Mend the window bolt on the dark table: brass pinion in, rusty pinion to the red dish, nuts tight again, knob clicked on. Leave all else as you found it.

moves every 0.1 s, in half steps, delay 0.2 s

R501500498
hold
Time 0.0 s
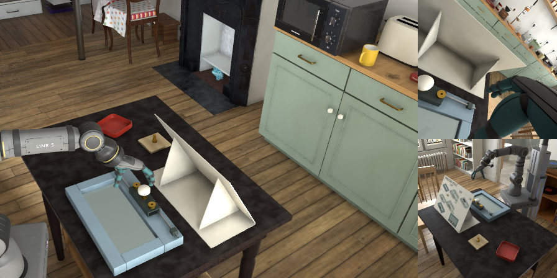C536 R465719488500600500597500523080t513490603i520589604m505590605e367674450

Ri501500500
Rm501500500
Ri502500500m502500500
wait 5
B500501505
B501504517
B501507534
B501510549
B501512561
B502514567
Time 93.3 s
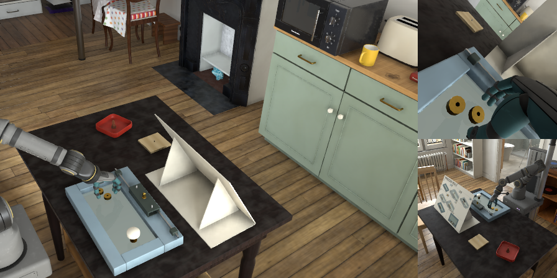C536 R436769526500600500583500556044t513510605i520567605m506567605e346688503

R501502499t500502500
Rt501509499i499495499m500495499
Rt500502500i500498500m500499500
Rt500501500i500498500m500498500
Rt500503500i500496500m500496500
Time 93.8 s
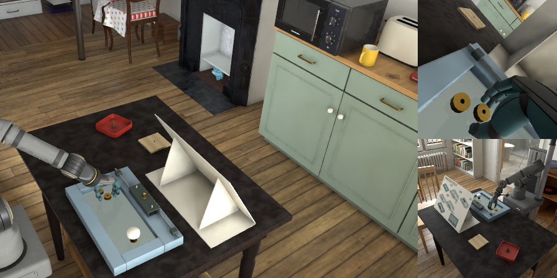C536 R436771526500600500583500556031t513518604i520561605m505561605e347688503

Rt500504500i500495500m500495500
Rt500505500i500495500m500495500
Rt500504500i500496500m500495500
Rt500504500i500495500m500495500
Rt500502500i500495500m500495500
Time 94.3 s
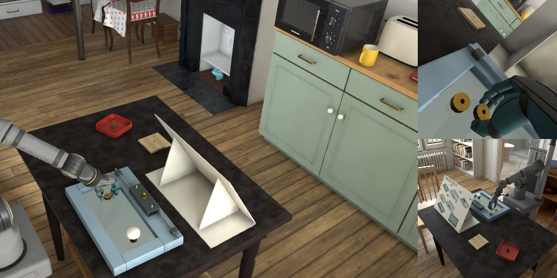C536 R436771526500600500583500556022t513521605i520556605m505556605e347688503

Rt500501500i500499500m500499500
Rt500506499i499499500m500498499
Rt500510497i499498499m500497498
R501494499t501512497i499496499m500495498
R501468499i500495498
R506436500t500511497i499494498m499493497
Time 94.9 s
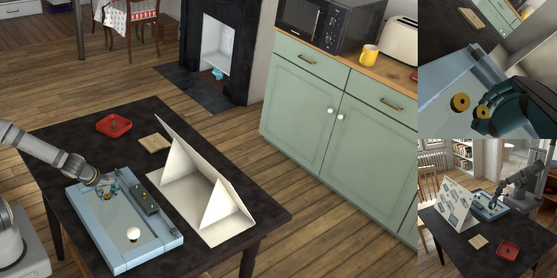C536 R436771526500600500583500556019t513523604i520555606m506555605e347688503

R521416505e483512508
R545414508m499493498e512506516
R580438513e561492522
R607468519e600486523
R611488520e607492521
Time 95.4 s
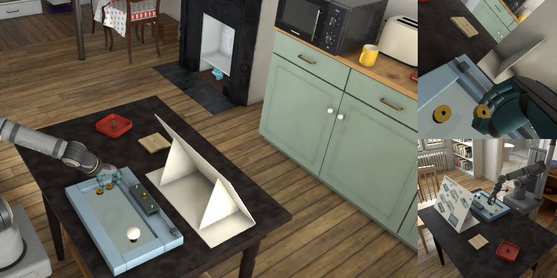C536 R441756527500600500583500556018t513523604i520554605m505554605e348689505

R595494518e591502519
R559496511
R527498505
R507500502
R501500501501500499500
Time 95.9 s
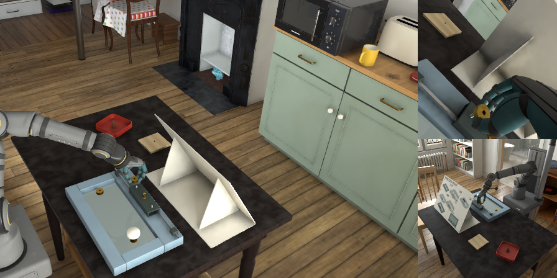C536 R461753531499600499583501556018t513523604i520554605m505554606e365689509

hold
R500502500
R500512500499500496500
R500524500497500494500
R501526501497500494500
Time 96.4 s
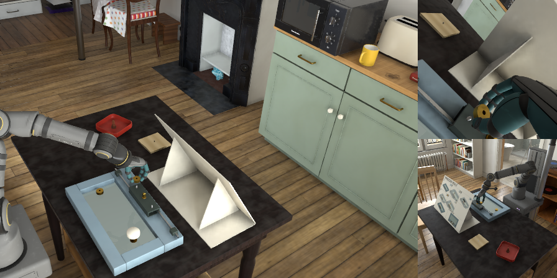C536 R461753531500600500583500556018t513523604i520554605m505554606e365689509

R501522499
R500518500
R501516499
hold
R501504499
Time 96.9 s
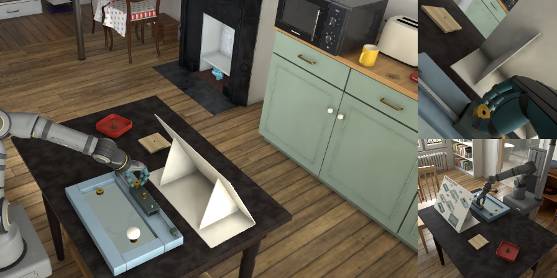C536 R461759531503600498583498556018t513523604i520554605m505554606e365689509

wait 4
R501502499
hold
hold
Rt499508498i500496499m500495498
R503500497500500503500t500503500i500499500m500498500
R503500497501500504500t500499500i500501500m500501500
Rt500499500i500501500
R500500497503500503500t500498500i500502500m500502500
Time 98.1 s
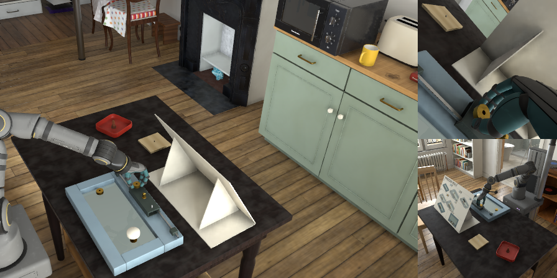C536 R461760531502600499583499556020t514522605i520555605m505554606e366689509

R501500501503500503500t500498500i500502500m500503500
R508500514t500495500i499506500m500508500
R517500530t499495500i500508500m500508500
R520498536i500506500
R521498532t500500499
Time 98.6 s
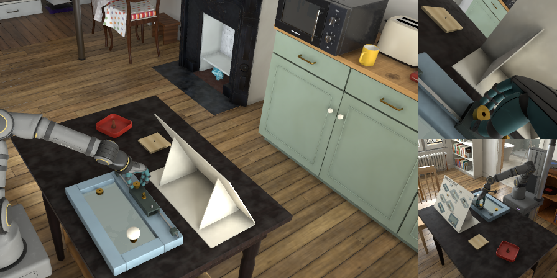C536 R462760533500600500583500556034t512514605i520561605m505562606e368690510

R525500521t501506499m501500499
R531500510t500509499
R531500496t498512500
R530498486t495512499
R522500474t492509499
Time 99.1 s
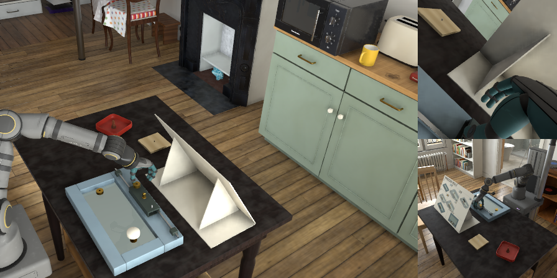C536 R467760538500600500583500556039t519511604i520564605m506563605e372693513

R511500468t490504499
R497502467t491499500
R487500471t493496501
R478500482t496493501
R475500493t502494501
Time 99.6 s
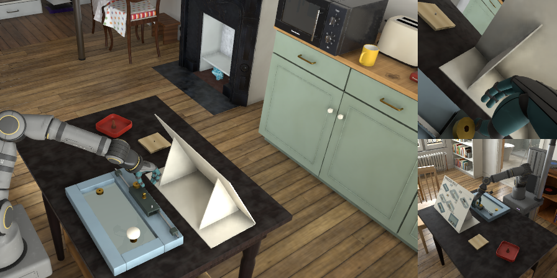C536 R469760532500600500583500556029t509521603i520564605m506563605e373692511

R474500505t505494501
R478500515t506496501
R485500525t507496501
R495500529t509499500
R509500530t509503500
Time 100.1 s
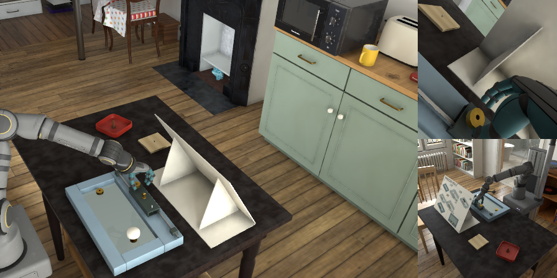C536 R464760533500600500583500556040t508511604i520564605m506563605e369690510

R519500526t507507500
R526500514t504509500
R530500503t500511500
R529500490t498510499
R525500480t495508499
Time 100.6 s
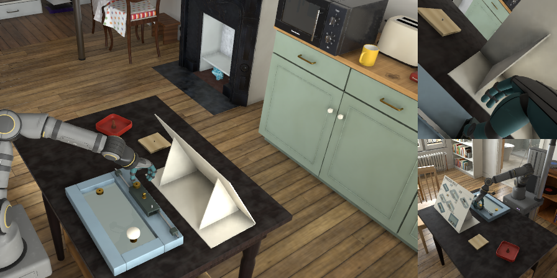C536 R467760538500600500583500556039t520512605i520564605m506563605e372693513

R517500471t493505499
R506500468t491500500
R493502471t490496501e493492493
R481502477t492492501
R475502488t494490501
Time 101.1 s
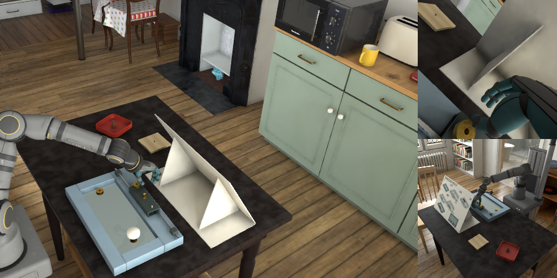C536 R469760533500600500583500556026t514525603i520564605m506563605e374692512

R472502499t498488501
R475500512t501489501
R481500520t504491501
R492500527t506494501
R500500530t508498501
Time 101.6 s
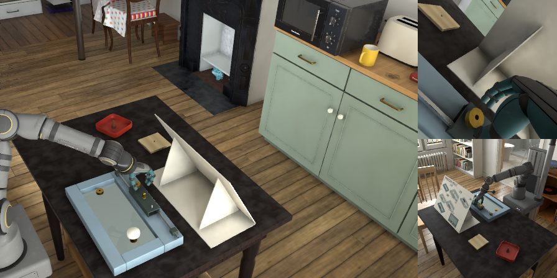C536 R464760532500600500583500556039t505512604i520564605m506563605e369690511

R513500526t509503501
R522500521t508507501
R529500508t505511501
R531500496t501514500
R529500484t497514499
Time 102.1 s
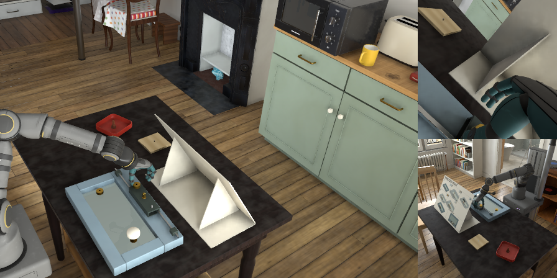C536 R466760538500600500583500556045t518505605i520564605m506563605e371693513

R522500474t495512499
R511502468t490506499
R497502467
R486502473t490495500
R478502482t492491501
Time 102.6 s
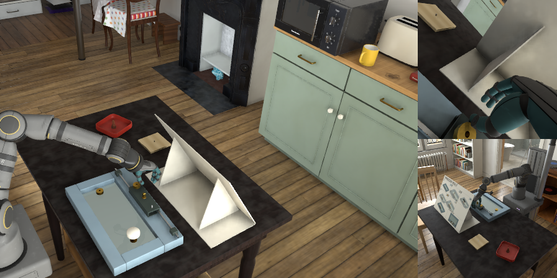C536 R469760533500600500583500556025t516526603i520564605m506563605e374692512

R473502495t495489502
R473500506t499488502
R478500515t502489501
R485500525t505491501
R497500530t508495501
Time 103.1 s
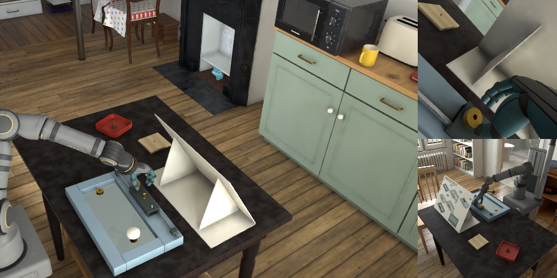C536 R464760532500600500583500556036t505514604i520564605m506563605e370690510

R507500529t509500501
R519500523t509505501
R526500514t507510500
R532500503t504513500
R530500491t499514499
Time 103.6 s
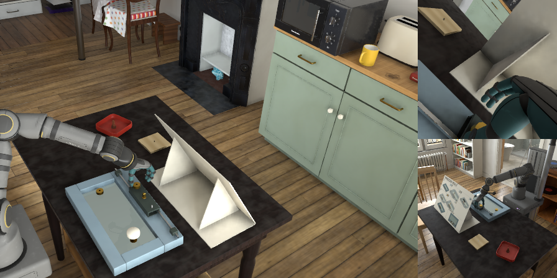C536 R465760537500600500583500557047t517504605i520564605m506563605e371693513

R522500488t496513499
Rt494509499
Rt492504500
Rt491500500
Rt491498500
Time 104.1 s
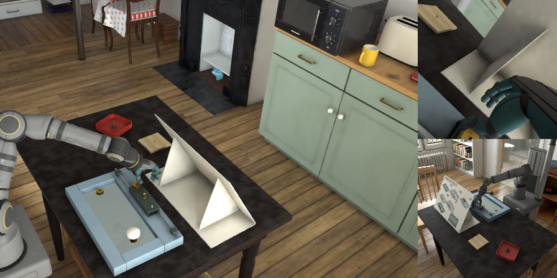C536 R469760536500600500583500556029t518522604i520564605m506563605e374693513

R503500497t493496500
R505500490t496495500
R504502480t498494501
R498502474t500494501
R491500473t500493501
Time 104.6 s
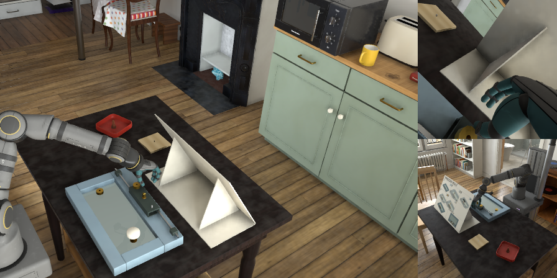C536 R470760535500600500583500556031t509520603i520564605m506563605e374693513

R482500481t501493501
R475500488t502492501
R473500500t503495500
R476500509t504497500
R482500519t505499500
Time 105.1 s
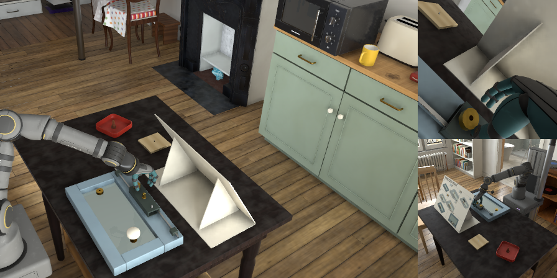C536 R466760531500600500583500556038t509512605i520564605m506563605e371690510

R490500525t504502500
R502500528t505504500
R512500525t503506500
R522500518t503507500
R528500510t501509500
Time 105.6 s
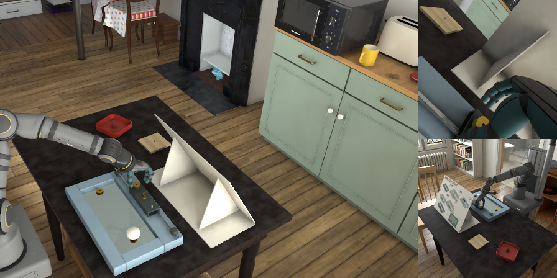C536 R464760536500600500583500556043t514508605i520564605m506563605e369691512

R531500498t498510500
R530500489t495510499
R525498477t493508499
R515500470t491504499
R501500469t491499500
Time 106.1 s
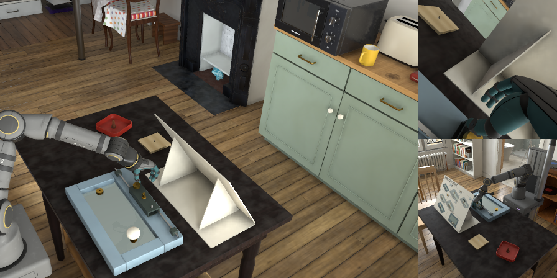C536 R469760536500600500583500556030t518521604i520564605m506563605e374693513

R494500470t493495500
R497488473t495493501
R499476479500498500500t499492501e495492491
R475476490500486500500t502495501e482482481
R445488502500466500500t504497500e475468464
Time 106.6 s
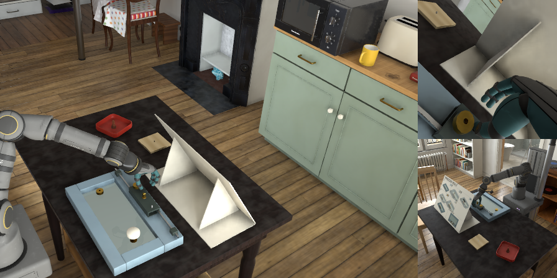C536 R469758530500600500583500556033t509518604i520564605m506563605e374691510

R446498503501436501500t503499500e506464451
R473500500501410501500e551478458
R496500498500394500500
R503498500500388500500
R503500500500388500500
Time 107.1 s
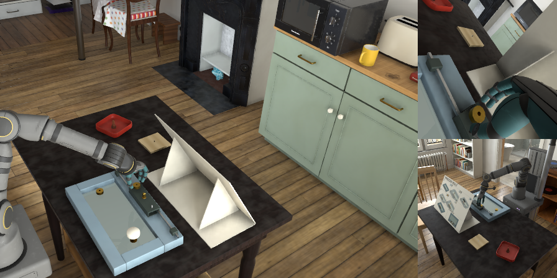C536 R461757531500600500543500590036t512515604i520564605m506563605e378686502

R503500497501394501500e587554523
R502502496501428501500
hold
R501500499501492501500
R501500499
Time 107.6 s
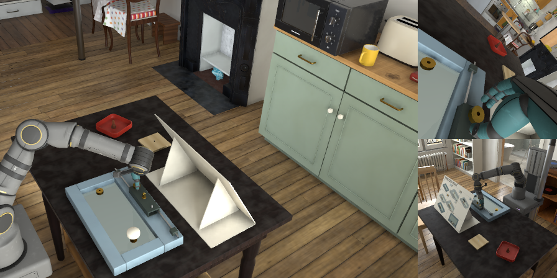C536 R461757531501600500478500597036t512515604i520564605m506563605e393694505

hold
R500502500t500503500i500497500m500498500
R500512497499500501500t500505500i500495500m500496500e502510511
R500524497i500495500m500496500e502520520
R501522499t500504500i500495500m500496500e502518517
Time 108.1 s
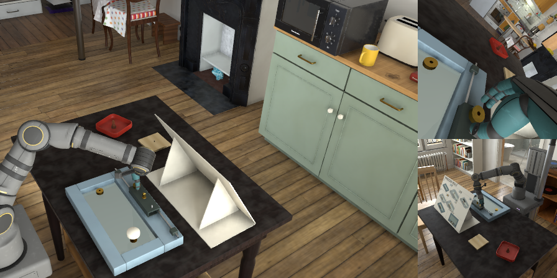C536 R461758531500600501477499597032t512517604i520561605m506562605e394694506

R501512499t500503500i500495500m500496500e501510510
Rt500503500i500495500m500496500
Rt500504500i500501500m500496500
Rt500504500i500501499m500501500
R501500499500504500500t500504500
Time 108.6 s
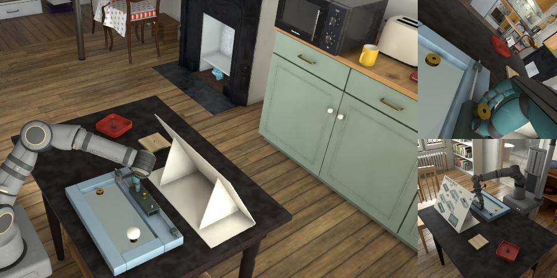C536 R461761531500600500477500597022t513522604i520557606m506557605e394697508

R501500499500524500500t500499500i500499500m500499500
R500498500500546500500t500503499i499495500m499495499
R500498500500560500500t501508498i499493499m499492498
R501500499500566500500t501511497
R501500499500566500500t502509498m500496499
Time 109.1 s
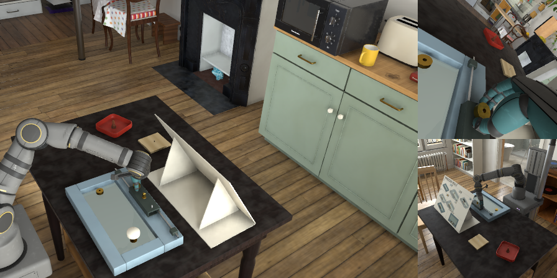C536 R461761530500600500500500600019t512524604i520557605m505556605e389694508

R500498497500566500500
R501498499500566500500e442482499
R501498499500566500500
R501498499499566499500
R501498499499566499500
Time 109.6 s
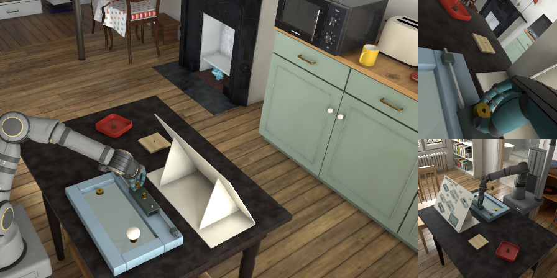C536 R461761530499600501551500586018t512525604i520556605m505555605e376690509

R501500499500566500500
R501500499500566500500
R501498499500566500500
R501498501500566500500
R503500500500566500500e458572552
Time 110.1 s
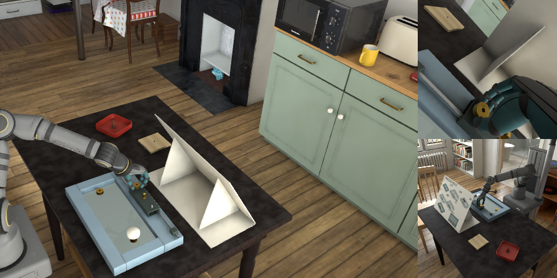C536 R461761530500600500587500548018t512525604i520556605m505554605e364695515

R503500500500568500500
R503500500500568500500t502511497i499494499
R501500501500568500500t502513496m500497499
R503500500500566500500t503514496e495558527
R503500500500566500500i499494498e506532516
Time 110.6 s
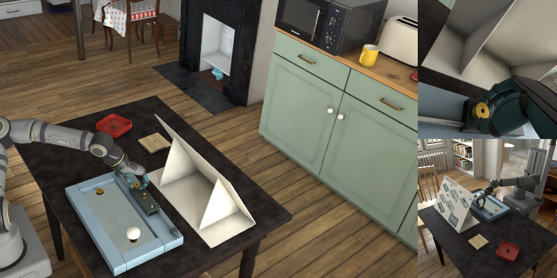C536 R461761530500600501600500497017t511524604i520555605m505554605e356712526

R503500500500566500500e517510506
R504500499499568501500t505513496e525502504
R504500499499568501500e532504506
R503500497501568501500e541504506
R503500497501566501500e547502503
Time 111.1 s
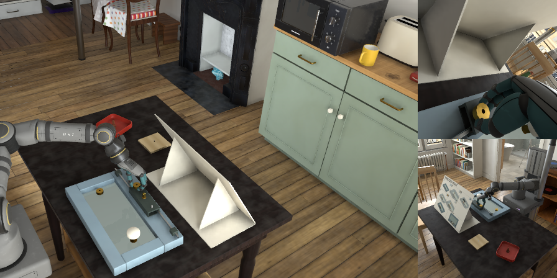C536 R461761531500600500585500447017t509524604i520554605m505554605e360716528

R503500497501568501500t508513496e554504502
R503500497500568503500
R503500497499564501500e562504500
R503500497499544501500
R503498497501522501500t510514497
